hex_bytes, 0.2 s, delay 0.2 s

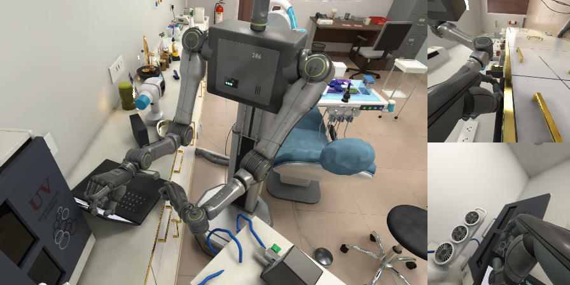R -318 655 425, -29 52 -81, -18 -86 -48, 27, tips 18 25 129, 20 87 129, 7 52 88, -12 48 78, -25 46 71. L -189 859 649, -80 55 23, -1 36 -93, 0, tips 39 -93 112, 34 -129 144, 6 -48 76, -12 -45 70, -26 -44 65. Camera 868, 2 64 77, 100 -4 0

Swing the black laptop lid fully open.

8058007F1800800800B7180E7F67FC8008008008008008008008008008008008008017F87F9800800800FFF80080080080C8037FE800800800800800800800800800
